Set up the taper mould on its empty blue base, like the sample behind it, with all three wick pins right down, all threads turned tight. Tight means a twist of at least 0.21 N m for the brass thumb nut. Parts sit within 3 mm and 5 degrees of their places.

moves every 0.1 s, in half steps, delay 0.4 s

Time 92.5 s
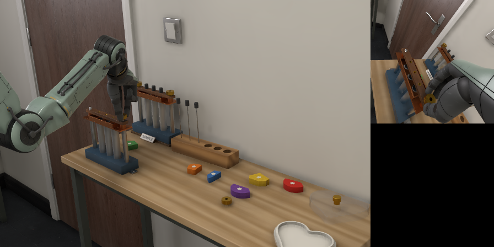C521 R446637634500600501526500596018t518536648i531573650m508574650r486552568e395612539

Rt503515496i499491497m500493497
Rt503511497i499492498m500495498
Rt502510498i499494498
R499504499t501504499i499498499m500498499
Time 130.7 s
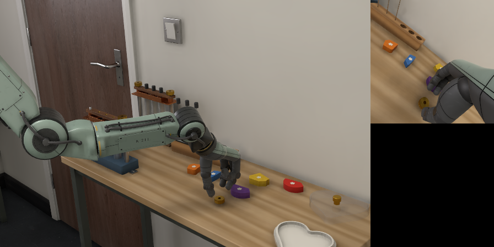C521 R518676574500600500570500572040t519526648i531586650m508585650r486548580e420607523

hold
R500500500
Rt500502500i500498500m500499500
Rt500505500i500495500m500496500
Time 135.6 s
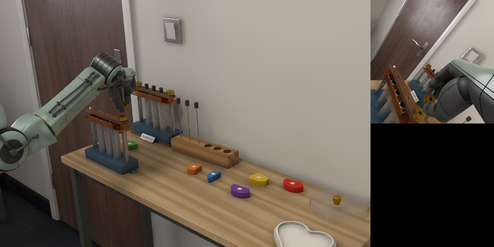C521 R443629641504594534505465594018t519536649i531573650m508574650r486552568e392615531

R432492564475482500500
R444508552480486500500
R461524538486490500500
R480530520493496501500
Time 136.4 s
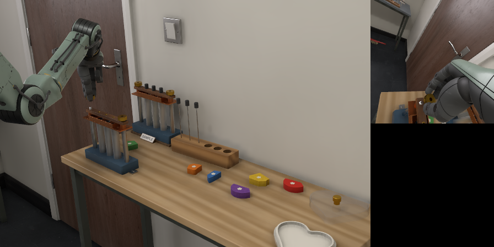C521 R416632666500600499484501599018t519536649i531573650m508574650r486552568e395601561

R500498500
R501500499
R500506497
R499510496501500501500
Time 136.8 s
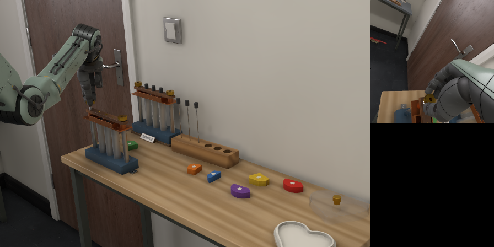C521 R416634665500600500484500599018t519536649i531573650m508574650r486552568e394602560

R497512497
R499510499500504500500
R500506500500528500500
R500502500500554500500
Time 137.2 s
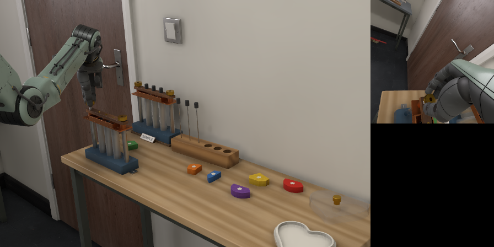C521 R416636665500600500484500599018t519536649i531573650m508574650r486552568e394603560

R500500500500566500500
R501500499500568500500
R501500499499568499500
R500500500499568499500
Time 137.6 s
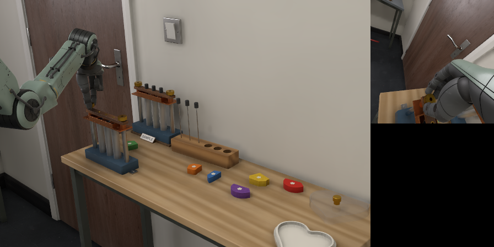C521 R415637665500600500505500600018t519536649i531573650m508574650r486552568e391605557

R499500499501548499500
R500500497501520499500
hold
R501500499t504519494m500491496
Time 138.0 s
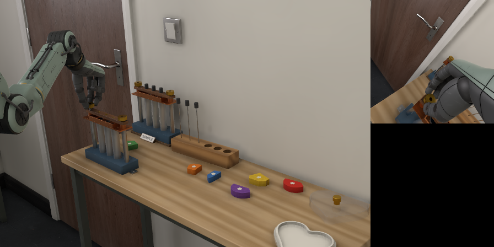C521 R415637665499600500555500584018t519536649i531573650m508574650r486552568e384606557

Rt504518495
R500502497t501509498i499495499m500496499
R499506496499500501500t499500500i500499500m499500500
R499508496t499499500i500501500m500501500
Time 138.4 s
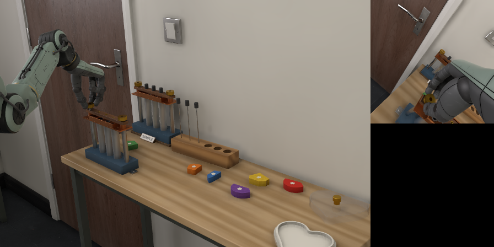C521 R415637665500600501562499578018t519536649i531573650m508574650r486552568e383606558

R501508499m500501500
R501506518t499499500i500500499m500501500
R500500548t500498500i499500500m500502500
R512498558t501497499i500505500m500505500r500499501
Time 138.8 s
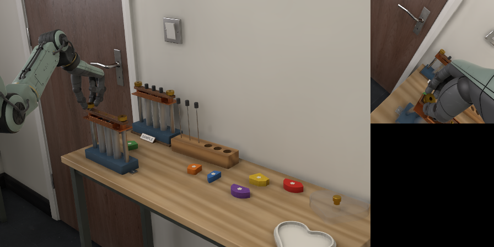C521 R415637665500600501562499578020t519535649i531575651m507575650r486552568e383606558

R538498553t502500499i500510500m500508500r500498505
R553500526t499501498i500510499m500508500r500499506
R552500491r500499506
R532498458t493500499m501503500r500499506
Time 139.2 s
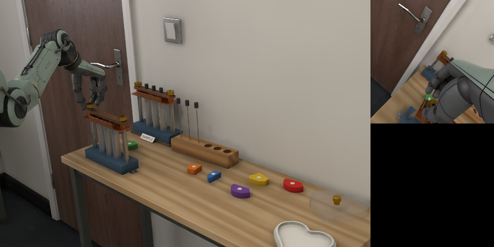C521 R416638672499600500562500578033t521524650i531576651m508577650r486552568e384601564

R498500441t492496500r500498505
R467502449t493491501r500499504
R445504475t498489502
R453500512t500494501
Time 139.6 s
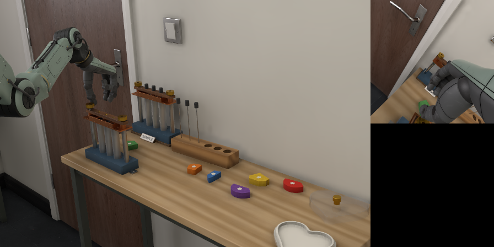C521 R425637671500600501563500578033t520533647i531586650m508586650r486549576e388600565

R474502539t503500501r500500501
R507500550t503503500
R535498544t503506500
R549496522t501510500
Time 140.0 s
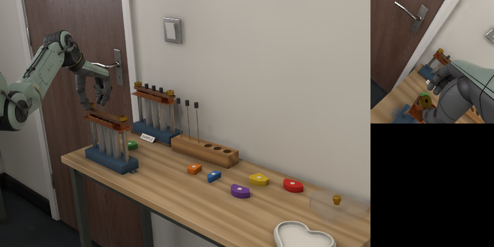C521 R417638667500600501562499578044t516523648i531586650m508586650r486549579e384604560

R551498489t496510499
R533500459t493508499
R501502441t492502499
R469504449t494496500
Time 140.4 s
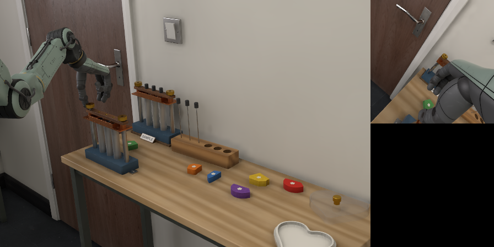C521 R420638676499600500562500578044t526523649i531586650m508586650r486549580e386599568

R448504473t497491501
R452502508t501489502
R467502541t505492502
R500500554t507497501
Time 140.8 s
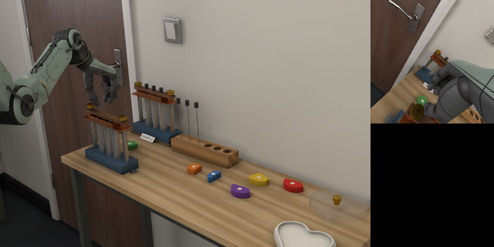C521 R423638667500600501563500578030t516537647i531586650m508586650r486549580e386604560

R534500548t507503500
R552498522t503507500
R552498488t498509499
R532500458t493508499
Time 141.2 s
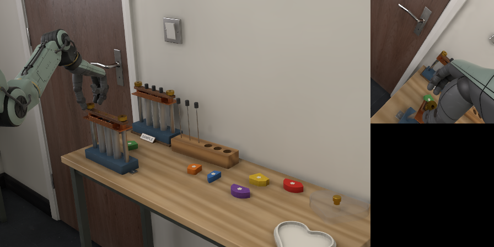C521 R416638673500600500562500578048t518519649i531586650m508586650r486549580e384601564

R501500441t491502499
R471504447t492495501
R448504473t496489502
R449504508t500487502
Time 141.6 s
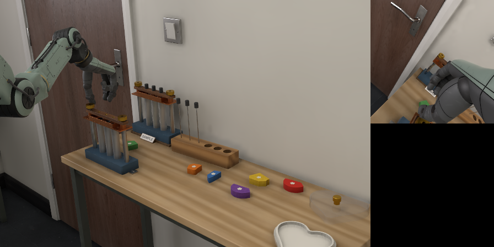C521 R425638673500600501563500578033t525534648i531586650m508586650r486549580e388600565

R467504541t505491501
R501500552t505497501
R535500547t504502500
R552498519t502505500
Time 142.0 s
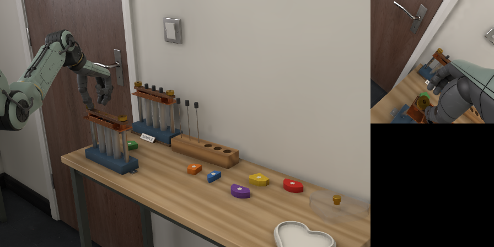C521 R417638667500600501562500578041t514526648i531586650m508586650r486549580e384604560

R552498485t498508499
R532500458t493508499
R503500438t490502500
R472504446t491495501
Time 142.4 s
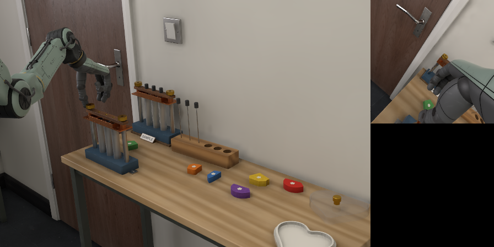C521 R421638677499600500562500578047t527519650i531586650m508586650r486549580e386599568

R448504470t494487502
R448504507t499487502
R466504539t503491501
R502500551t504497500
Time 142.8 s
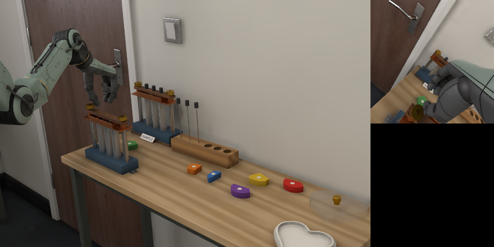C521 R423638667500600501563499578030t517536647i531586650m508586650r486549580e386604560

R536500546t504502500
R552498519t503506500
R554498486t498510499
R533500459t492510499
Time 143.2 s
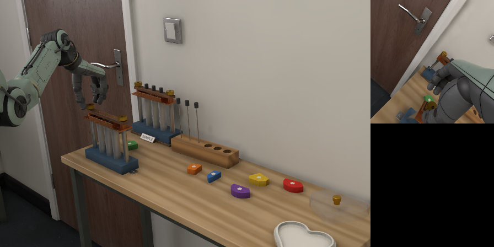C521 R416638673500600500562500578049t517518649i531586650m508586650r486549580e384601564

R506502438t490505499
R475504443t489497500
R447504466t491488502
R445502487t496485503
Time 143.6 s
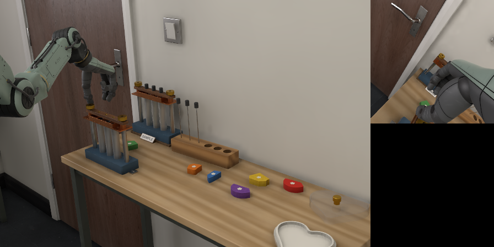C521 R424637674500600501563500578035t526532648i531586650m508586650r486549580e388600565

R468502493t502488502
R490500496t504495501
Rt505500500
Rt504503500
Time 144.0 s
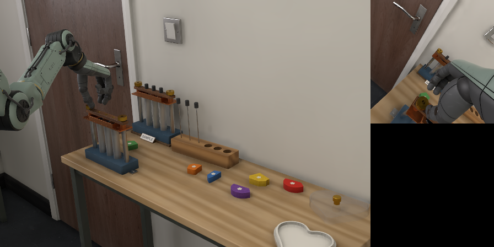C521 R417637666500600501562499578038t513529648i531586650m508586650r486549580e384605558

hold
hold
hold
R503502500500470500500t501502500i500499500m500497500
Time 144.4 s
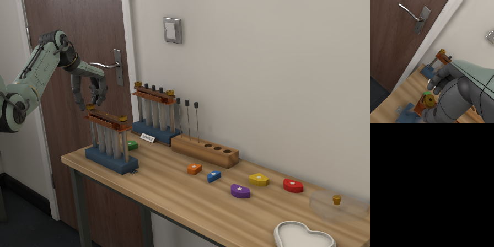C521 R416637665500600501562500578042t518525649i531586650m508586650r486549580e383606558

R503500500500442500500t501504500i500496500m500496500
R503498497500434500500
R501498499500430500500i500500501
R500500500500430500500t500508498i500498499m500495498r500500498
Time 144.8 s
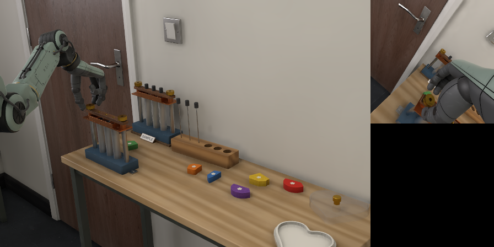C521 R415638665500600500554500584040t519527649i531586650m508586650r486549580e384606557

R499500501501432501500t500501500i499500500m500499500r500499500
R500500500501430501500i500498500
R501500499501430501500t500497501m500502501r500500501
R503498500500430503500
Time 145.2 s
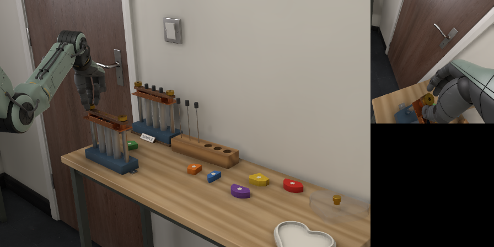C521 R416637665501600500505500600032t520531648i531583650m508581650r486549580e390605557

R501498501499428501500t500499500
R501498501500426500500
R500498500501438501500
R501498499500468503500
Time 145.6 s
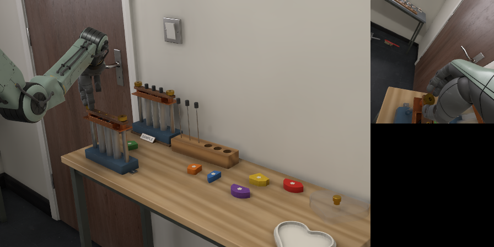C521 R416638665500600500453500589031t520531649i531581650m508581650r486548580e399598564

hold
hold
Rt500503500i500497500m500497500
Rt500505500i500495500m500495500
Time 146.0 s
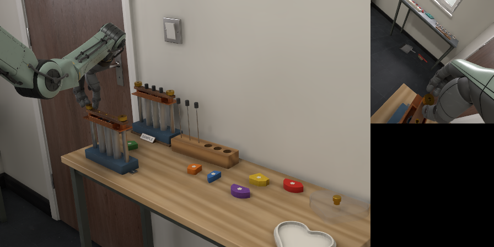C521 R416637665499600501421499561031t520531649i531581650m508581650r486548580e405588574

Ri500495500m500495500
Rt500504500i500495500m500495500
Rt500499500i500495500m500495500
Rt500502499i500498499m500498499
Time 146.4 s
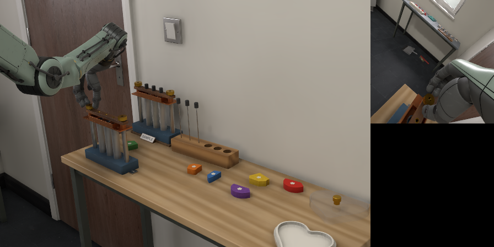C521 R416637665499600500421499561027t520533649i531579650m508579650r486548580e405588574

Rt501514496i499494498m499494497r500500498
Rt502526492i498489496m499490495r500500496
R500500500500512500500t503530489i498486495m499487494
R500500500499542499500t503528490r500500496
R499500501499566499500t503528490i497485495m499487495r500500497
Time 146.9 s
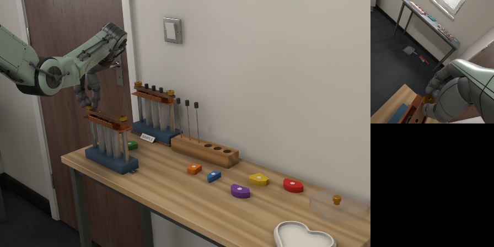C521 R416637665499600500421499561022t520534649i531575650m509575650r486548580e405588574

R499502501501572499500t503525491r500500497
R500508500500572500500i498491497r500501497
R503508500500570500500r500501497
R503508500500570500500
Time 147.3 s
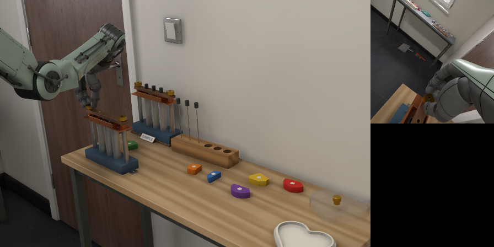C521 R416637665500600500436500577008t520545646i531572649m508573649r486548575e401594568

R503508500501568499500t504520492r500501497
R504508499500568497500
R504508499499570499500
R504508499500570500500r500501498
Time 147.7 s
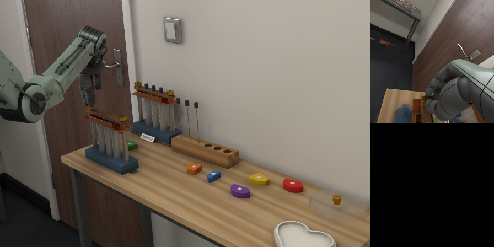C521 R416636665499600500485500599006t518545646i530568648m507572649r486549571e393603559

R504508496500568500500
R504508496497568500500
R504508496497572500500
R504508496497574500500
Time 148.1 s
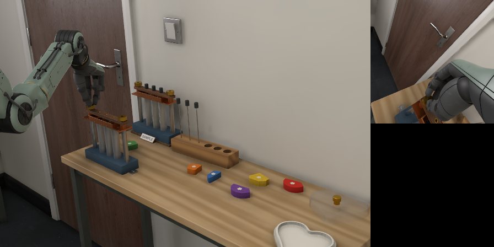C521 R415636665500600501536499593005t515545646i530568648m507572649r486550569e386606556

R501508496497574500500
R501508496496576499500
R501508496496578499500
R499508496497572500500
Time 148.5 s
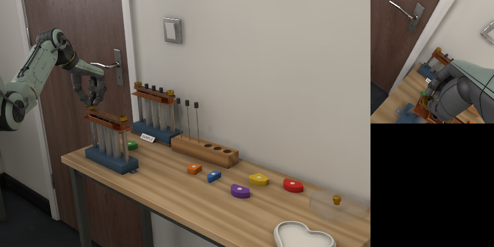C521 R416636665499600502578500563004t512546645i531567648m507572649r486551567e381603562

R497508497497544500500
hold
hold
Rt513516495r500501500
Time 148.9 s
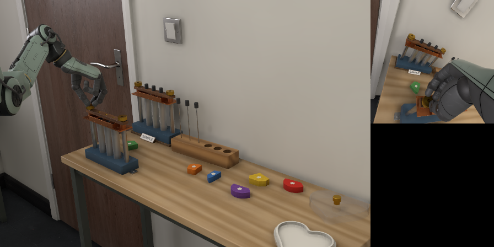C521 R416636665500600502599500511002t509547645i531567647m507570648r486551567e378595574

Rt512513497i498496499m500494497r500500501
Rt510500501i500504501m501502499r500498506
Rt507486503i501512502m501510501r500499506
Rt506482504i501514503m501513502r500497509
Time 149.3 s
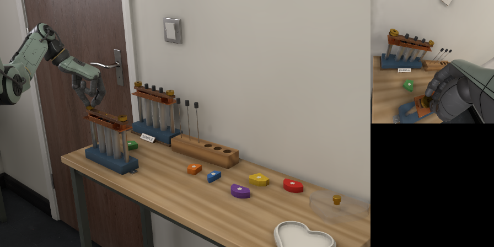C521 R416636665501600501600499499001t509548644i530567647m507569648r486552567e378593576

R500508500t508481503i501515503m501512502r500499508
Rt508481504i500507501m500505501
Ri499502500
Rt501500500i499499500
R500498500500480500500t498504500
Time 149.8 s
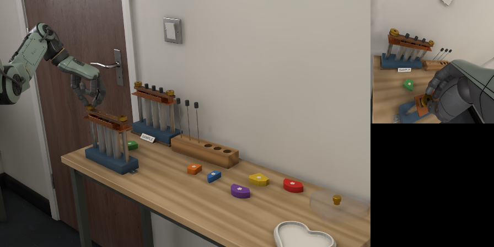C521 R416636665501600501600499499020t514540647i531579650m508579649r486549576e378593576

R500500500500446500500i500499500
R500502500500428500500
R500500500501424501500
R503500500501426501500
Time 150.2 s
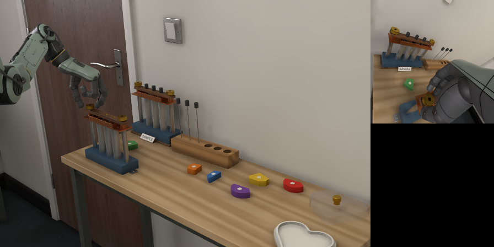C521 R416637665500600500600500505035t521528649i530582650m508582650r486549580e378594574

R500500500500428500500
R500500500501430499500
R501500499503432500500
R501500499501432501500
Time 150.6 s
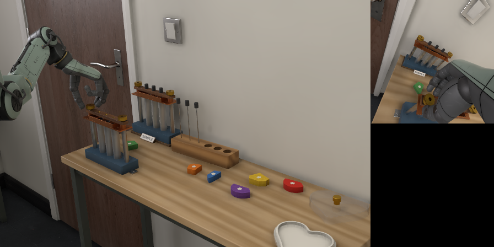C521 R416637665500600500585500552032t520530649i531582650m508582650r486549580e381603562

R500500500500432503500
R501500501501432501500
R501500501501432501500
R500500500499432501500
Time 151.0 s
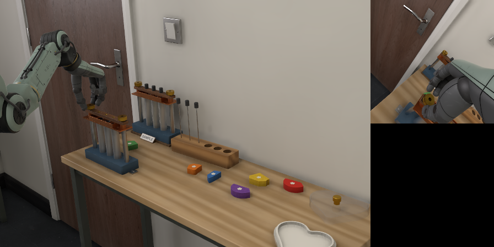C521 R416637665501600500547500588032t519530649i531582650m508582650r486549580e386606556

R501500499499432501500
R501500499500430503500
R500500500500428503500
R500498500501432501500
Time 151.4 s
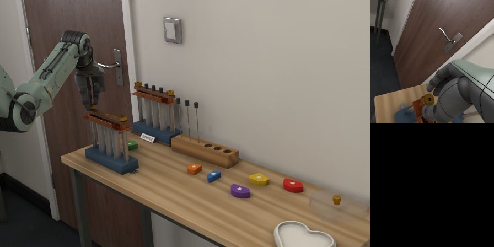C521 R416637665501600500496500600032t519530649i531582650m508582650r486549580e393603559

R500498500501458501500
hold
hold
Rt500503500i500498500m500498500
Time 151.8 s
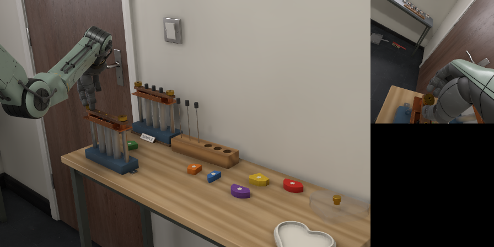C521 R416638665500600501445500583032t519530649i531582650m508582650r486549580e401595567

Rt500506500i500494500m500495500
Rt500506500
Rt500506500i500494500m500495500
Rt500501500i500494500m500495500
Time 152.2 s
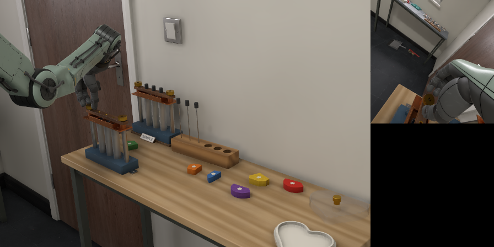C521 R416637665500600501435499576032t519530649i531582650m508582650r486549580e402594568

Ri500497500m500495500
Rt500500499i500499499m500498500
Rt501515496i499494498m500496498r500500498
Rt502526492i498489496m500492496r500500496
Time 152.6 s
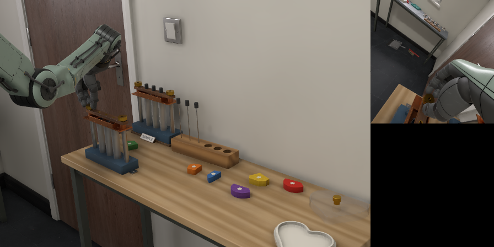C521 R416637665500600501435499576022t520535650i531576650m508576650r486549580e402594568

Rt502526492i498489497
R500500500500504500500i498489496m500491496r500500496
R501500501499532499500t502523493i498488496r500500497
R501502501499560499500i498487496m499490496r500500497
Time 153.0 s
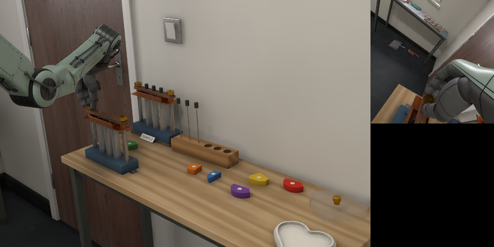C521 R416637665500600501435499576019t520536649i531574650m508574650r486549579e402594568

R500502500500572500500t504526491i498486496m499489495r500501497
R500508500500572500500i498490497r500501497
R501510499500570500500i498492497r500501497
R504510499500570500500t508520492i498493497r500501497
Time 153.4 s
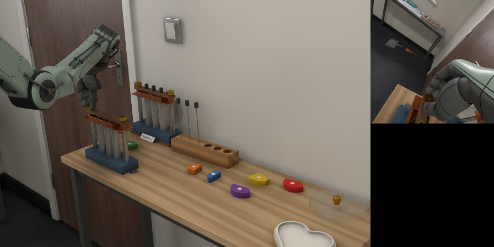C521 R416637665500600500449500586016t518538648i531573650m509574649r486549574e399598564

R504510499499568499500i498493497m499489495
R504510499499568499500t510520492i498492497r500501498
R506510497499570499500t512521492
R507508496497572500500
